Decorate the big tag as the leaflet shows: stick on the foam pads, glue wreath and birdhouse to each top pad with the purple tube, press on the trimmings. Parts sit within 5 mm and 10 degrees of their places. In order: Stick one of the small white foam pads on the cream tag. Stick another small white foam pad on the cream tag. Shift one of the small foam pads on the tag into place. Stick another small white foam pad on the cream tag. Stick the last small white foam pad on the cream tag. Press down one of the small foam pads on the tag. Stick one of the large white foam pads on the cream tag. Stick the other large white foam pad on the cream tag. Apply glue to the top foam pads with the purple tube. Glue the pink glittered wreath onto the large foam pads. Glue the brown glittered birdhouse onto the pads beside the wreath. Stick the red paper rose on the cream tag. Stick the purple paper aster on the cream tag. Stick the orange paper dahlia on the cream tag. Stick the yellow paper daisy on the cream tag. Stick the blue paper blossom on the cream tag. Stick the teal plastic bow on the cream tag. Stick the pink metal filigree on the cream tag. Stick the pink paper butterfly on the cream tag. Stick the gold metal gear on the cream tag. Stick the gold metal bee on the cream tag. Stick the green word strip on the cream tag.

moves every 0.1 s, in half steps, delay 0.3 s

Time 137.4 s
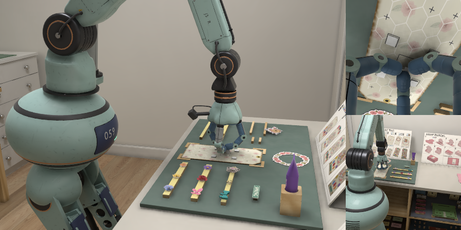C518 R533608498500600500542500591012t500486631i514508630m489506630e495467509

hold
R500502500t500489500i509505500m491505500
R498504500t500488500i510506500m490506500
R498506500
hold
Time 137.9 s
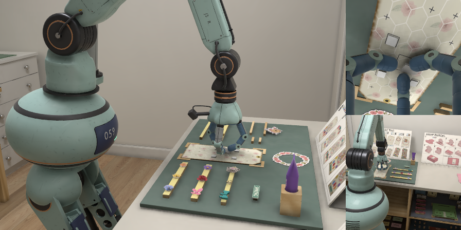C518 R533608498500600500542500591023t500480633i517510632m483510633e496467509

Rm498501500
hold
R500500502
hold
R500498502
hold
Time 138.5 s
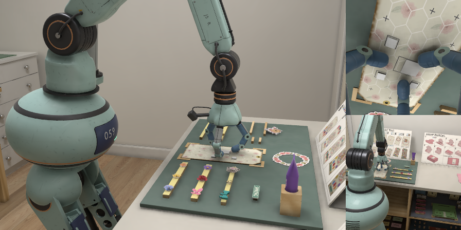C518 R532609498500600500542500591042t500471633i525514632m475515632e496468509

R500500500
hold
R500500500500502500500t500504500i497498500m503498500
R500498502500514500500t500503499i497498499m503498499
R500498502500526500500t500503500i497498500m503498500
R500498502500532500500t500502499i498499499m502499499
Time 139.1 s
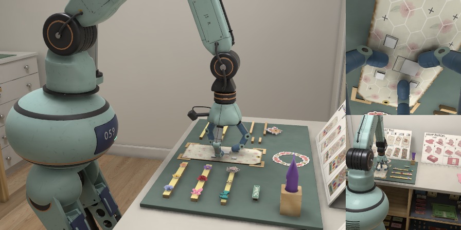C518 R532609499500600500542500591041t500472633i524514632m475514632e496468509

R502498504500534500500t500499500i500500501m500500501
R502498504500534500500t500501499i498499499m502499499
R502498504500534500500t500499501i500500501m500500501
R500498504500534500500t500502500i498499499m503498499
R500498504500534500500t500500501i501500501m500500501
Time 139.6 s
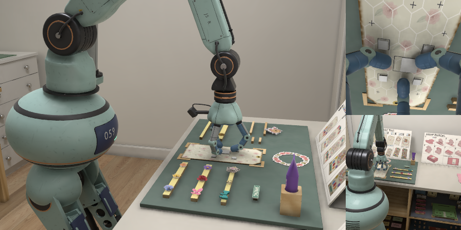C518 R533608499500600500566500575035t500474632i522512632m478513632e496467509

R502500504500534500500
R502502504500532500500
R502502504500532500500
R502502504500534498500
R500502502500534498500
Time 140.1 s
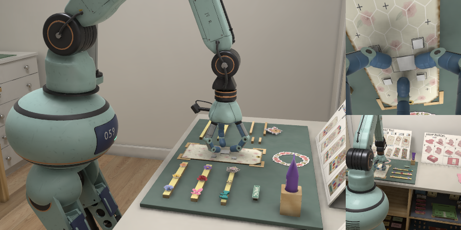C518 R533608500500600500588501547034t500475633i522512633m479512633e496467510

R500504502500530500500
R500506500500518500500
R500508500
R498508500
R500506500
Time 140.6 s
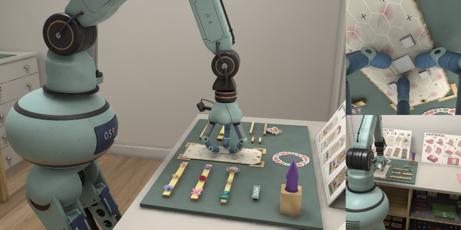C518 R534609501500600499597500524034t500475633i522512633m479512633e496468511

hold
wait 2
Rt500505500i495498500m505497500
hold
Rt500505500i495498500m505497500
Rt500504500i495497500m505497500
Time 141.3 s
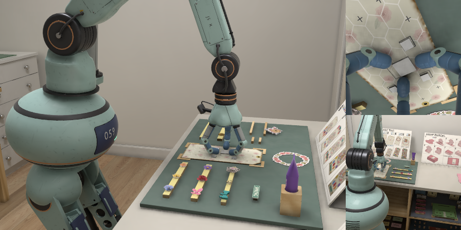C518 R533610501500600499597500525033t500475633i522512633m479512633e497469510

Rt500499500i499500500m501500500
Rt500500498i497498497m504498497
Ri497498497
Rm503498497
hold
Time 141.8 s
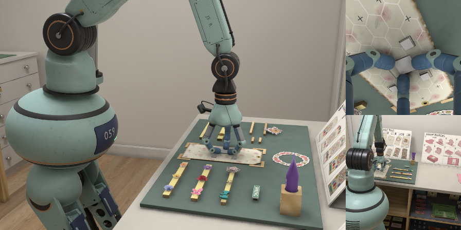C518 R533610501500600499597500525024t500479633i517510633m484509634e497469510

Ri497499499
Rm503499499
hold
R500500498
R501498492500496500500
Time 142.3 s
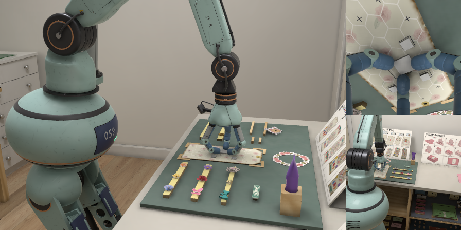C518 R533610501500600499597500525024t500478632i517509633m484509633e497469510

R501498488500492500500
R501500486500492500500
R501502490
R502502496
hold
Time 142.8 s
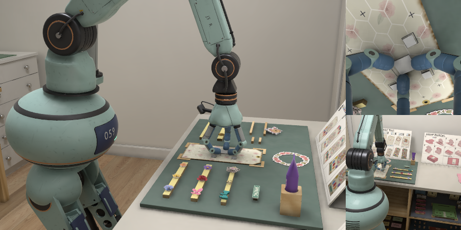C518 R534610499500600499596500529024t500478632i517510633m484509633e497469509

hold
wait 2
Rt500501500i499499499m501499499
Rt500500499i499500500m501500500
Rt500498500i502501500m498501500
R500498500t500497500i503502500m497502500
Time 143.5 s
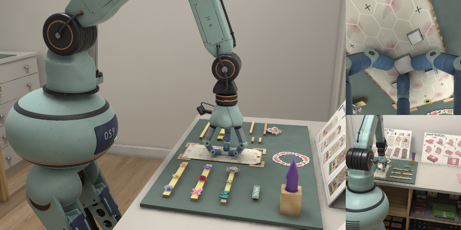C518 R534610498500600499596500529024t500478632i517510633m484509633e497469509

R500492500t500498500m495503500
R500490500m497502500
R500494500t500501501
hold
hold
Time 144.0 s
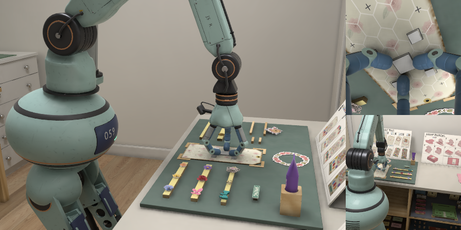C518 R534609498500600499596500529031t500476632i520511633m480511633e496468509

Rt500505500i495498500m505497500
R498500502t500505500
Rt500505500i495497500m505497500
R498500502t500504500i496497500m505497500
R498502502t500504500i496497500m505497500
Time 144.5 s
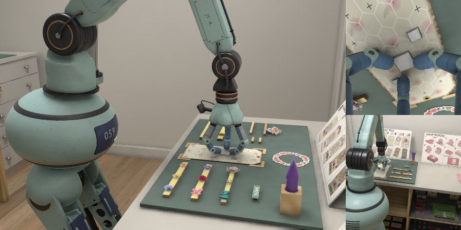C518 R534609498500600499596500529023t500480633i517510633m483510633e496468509

R498502502t500504500i495497500m505497500
R498500502t500504500i495497500m505497500
R498500502t500505500i495497500m505497500
Rt500505500i495497500m505497500
Rt500505499i495497499m505497499
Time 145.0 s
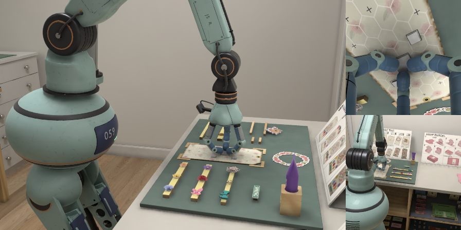C518 R533609499500600499596500529009t500486633i511506633m490506633e496468509

R500504500t500505499i496498499
R500508500t500501499i498499498m502499498
R500510500t500502498i495498497m505497496
R500512500t500502498
R500512500t500503499
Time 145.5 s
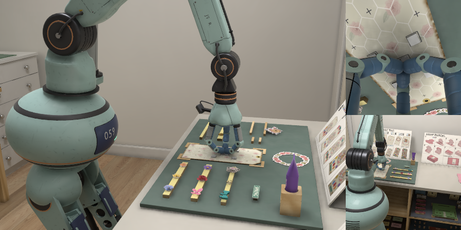C518 R533610499500600499596500529000t500492633i507504633m494503634e496468509

Rt500505498i492496496m508496496
Rt500507496i489495493m511495493
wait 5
R500504502t500504497i493496494m508496494
R500496502t500495500i502502498m498502498
R500492500t500485502i513508500m487508500
R500490502t500482502i516510501m484510501
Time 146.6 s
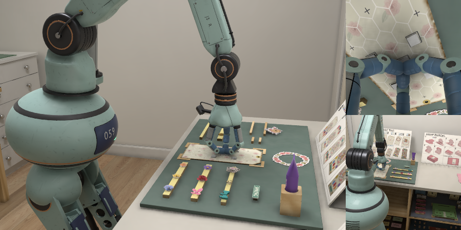C518 R533610499501600499596500529000t500493631i506503632m494503632e497469509

R501486512500496502500t500487501
R503482526500492502500
R507480548500482500500
R511480565502470500500
R511484575502464500500
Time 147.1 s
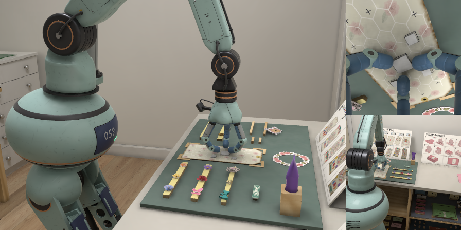C518 R534607502500600499595501532034t500474633i521512632m479512633e495466511

R512488579500464500500
R512492577500466500500
R512492577500466500500
R512494579500464500500
R512494581502464500500
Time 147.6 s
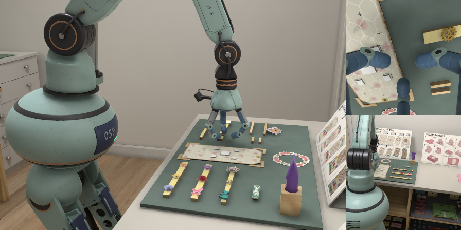C518 R537603522500600499580500560036t500474633i522513633m478513633e495464523

R512496579502464500500
R512498577500464500500
R510500579500464500500
R512502579502466500500
R512504577502466500500
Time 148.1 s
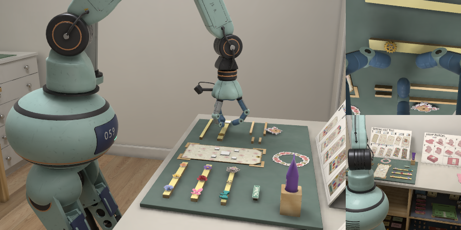C518 R540601543500600499556501583036t500474633i522513633m478513633e495464535

R511506569500468500500
R507510552500478500500
R503512530502488500500
R501506512
R500502504
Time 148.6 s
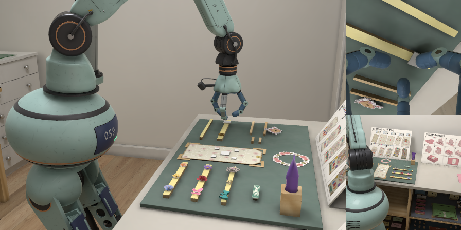C518 R543603562500600499529501596036t500474633i522513633m478513633e497468546

hold
hold
R500506498
R500512498
R500516498
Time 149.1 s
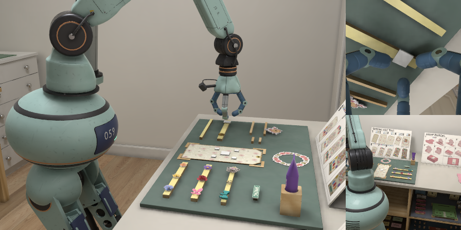C518 R543604564500600500527500596036t500474633i522513633m478513633e497469547

R500518500
R500516500
R500510500
R500506500
R500504500
